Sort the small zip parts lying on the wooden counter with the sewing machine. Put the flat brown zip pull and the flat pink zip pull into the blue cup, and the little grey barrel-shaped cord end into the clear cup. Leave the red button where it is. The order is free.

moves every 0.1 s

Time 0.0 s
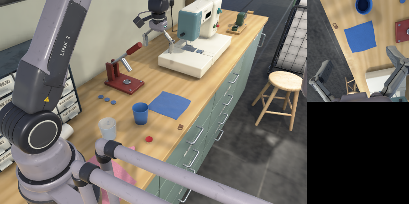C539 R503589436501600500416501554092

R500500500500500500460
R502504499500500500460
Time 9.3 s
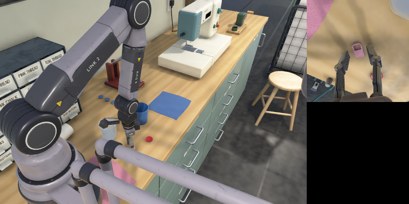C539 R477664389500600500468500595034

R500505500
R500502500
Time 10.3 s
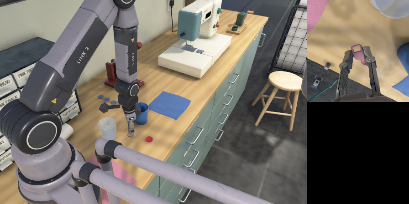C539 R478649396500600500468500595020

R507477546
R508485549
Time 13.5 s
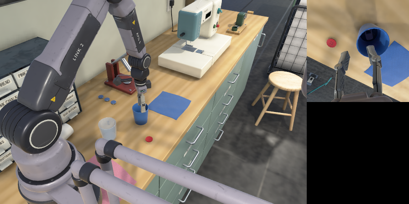C539 R487641418500600500468500595034

R515505452
R515509450
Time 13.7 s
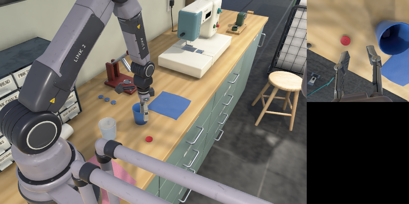C539 R490643407500600500468500595034

R515509450
R515509449
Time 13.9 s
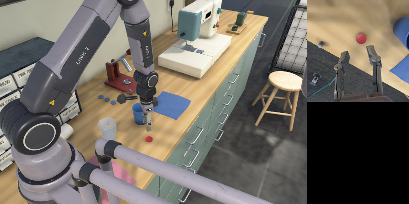C539 R493645395500600500468500595034

R515510451
R514512453
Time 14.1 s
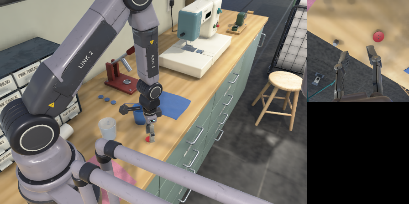C539 R496648384500600500468500595034

R513513457
R509512470
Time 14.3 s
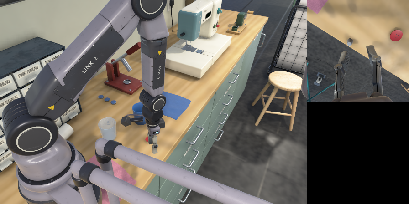C539 R498651375500600500468500595034

R505511482
R503506492
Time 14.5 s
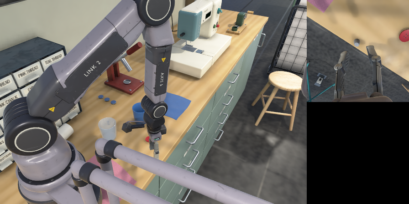C539 R499653372500600500468500595034

R501502498
hold
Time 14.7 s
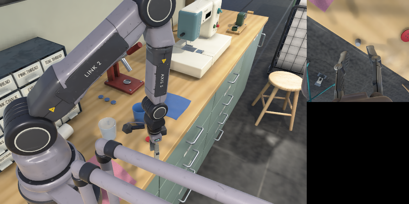C539 R499653372500600500468500595034

hold
R500508500
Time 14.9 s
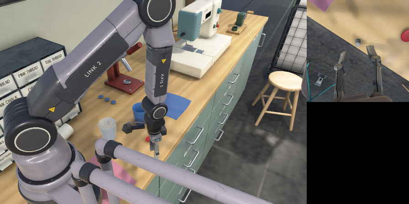C539 R499653372500600500468500595034

R501517500
R501521500
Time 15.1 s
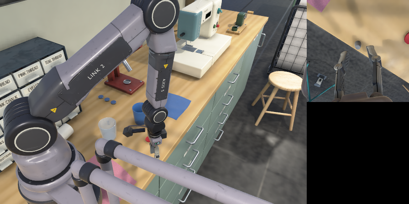C539 R499658372500600500468500595034

R500520500
R500516500
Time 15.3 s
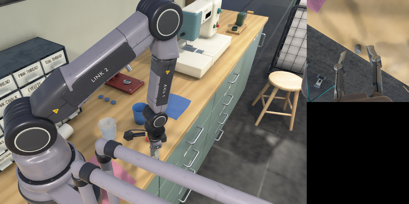C539 R499662372500600500468500595034

R500511500500500500477
R500506500
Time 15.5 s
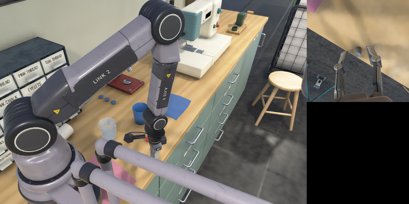C539 R499664372500600500468500595032

R500503500
hold
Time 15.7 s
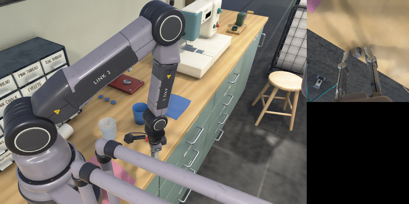C539 R499665372500600500468500595018

hold
hold
hold
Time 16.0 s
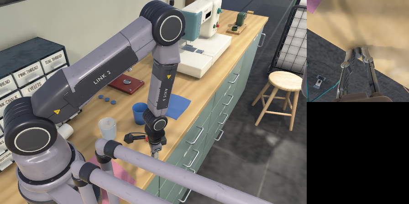C539 R499665372500600500468500595014

R500500500500500500496
hold
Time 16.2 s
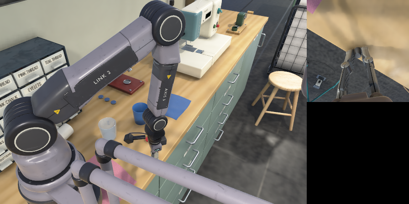C539 R499665372500600500468500595014

hold
R500492500
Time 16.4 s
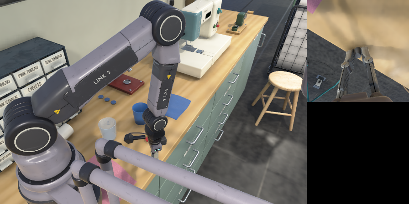C539 R499664372500600500468500595014

R498482501
R493473504
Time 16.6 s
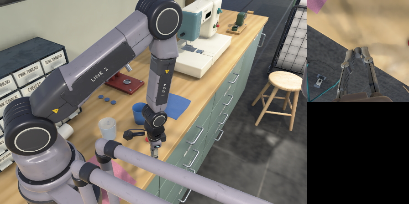C539 R499659373500600500468500595014

R487467509
R478467515
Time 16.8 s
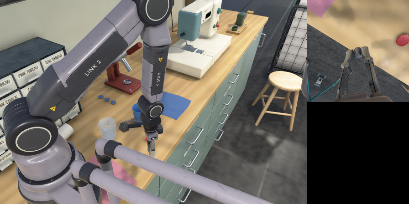C539 R495652375500600500468500595014

R470472520
R465479523
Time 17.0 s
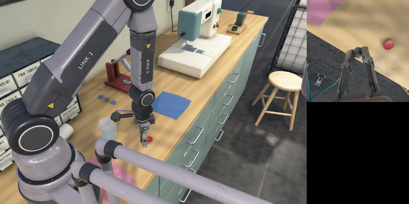C539 R488646381500600500468500595014

R462484525
R462489526
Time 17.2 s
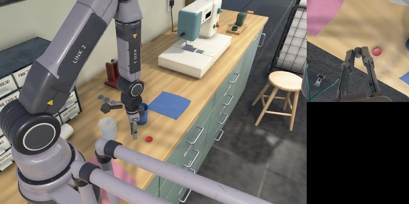C539 R479643387500600500468500595014

R461492526
R460494526
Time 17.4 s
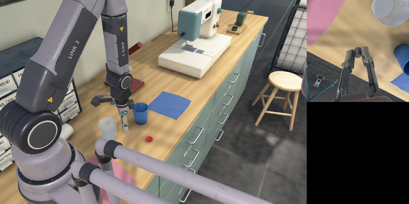C539 R471641393500600500468500595014

R461497526
R464498526
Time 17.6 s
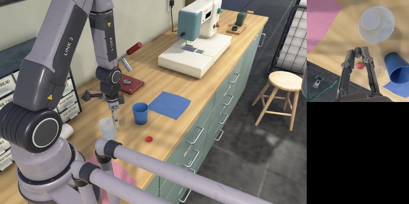C539 R462641399500600500468500595014

R467499523
R475499518500500500500
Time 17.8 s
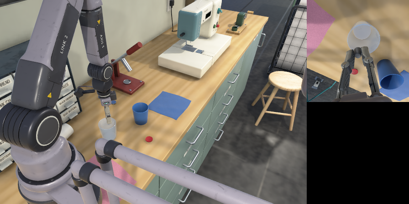C539 R455641403500600500468500595014

R485499512
R493499507
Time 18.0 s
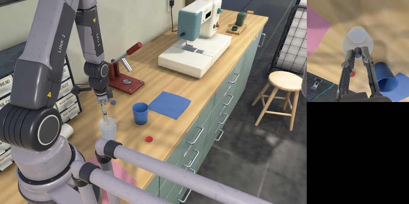C539 R453641406500600500468500595014

hold
hold
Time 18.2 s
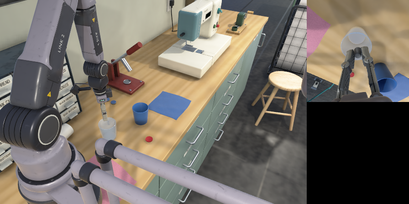C539 R453641406500600500468500595014

hold
R500500500
R500501500
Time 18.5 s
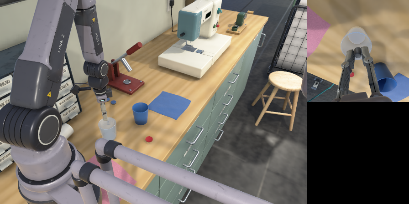C539 R453641406500600500468500595014

R502508498
R503517497
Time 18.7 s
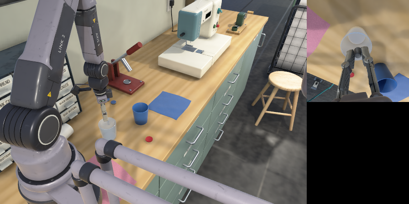C539 R453642406500600500468500595014

R502527498
R501533499
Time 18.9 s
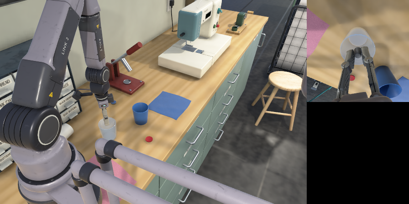C539 R453648405500600500468500595013

R500533499
R500530499
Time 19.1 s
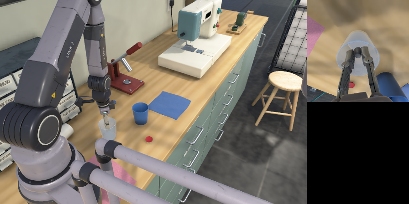C539 R454655405500600500468500595013

R500524500
R500516500500500500510
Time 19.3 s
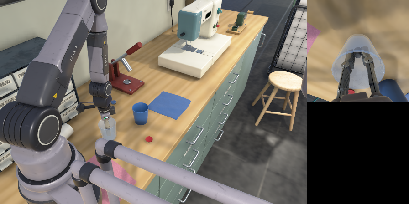C539 R454661405500600500468500595013

R500508500500500500505
hold
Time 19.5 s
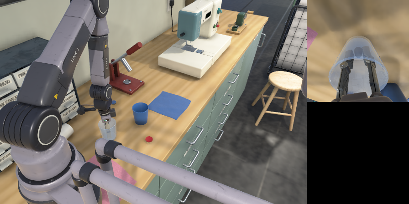C539 R454663405500600500468500595020

hold
hold
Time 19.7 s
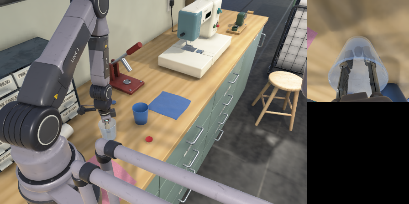C539 R454663405500600500468500595019

hold
R500495500
R500488500
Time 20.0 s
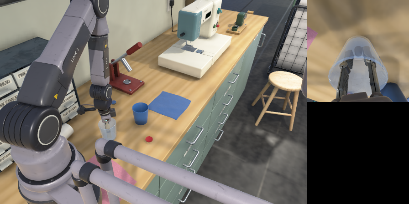C539 R454662405500600500468500595019

R500479500
R500471500
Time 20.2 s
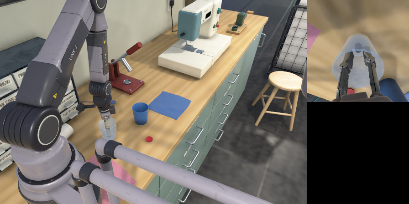C539 R454658405500600500468500595019

R500464500
R500460500500500500540
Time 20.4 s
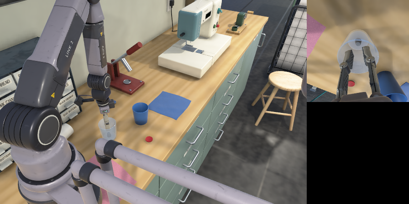C539 R454650405500600500468500595019

R500459500500500500540
R500461501500500500540
